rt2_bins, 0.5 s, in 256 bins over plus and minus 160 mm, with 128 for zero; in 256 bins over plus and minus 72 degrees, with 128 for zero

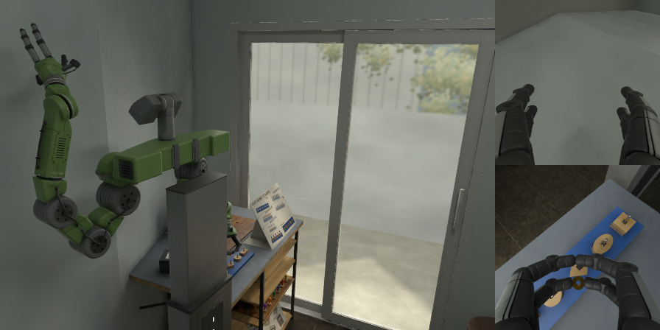R 41 -453 85, -43 33 -84, 61 79 0, 0, tips 18 -9 130, 18 4 130, -18 16 130, -18 -15 130. L 262 285 1104, 66 -31 68, 26 -76 -60, 126, tips 18 74 147, 18 -74 147, -18 -74 147, -18 74 147. Base. Camera -952 1047 1099, 50 -82 -28, -85 -52 2

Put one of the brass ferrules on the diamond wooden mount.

0 115 138 122 128 129 143 254 128 128 128 128 128 128 128 128 128 128 128 128 128 129 128 128 128 128 0 128 128 128 128 128 128 128 128 128 128 128 128 128 128 128
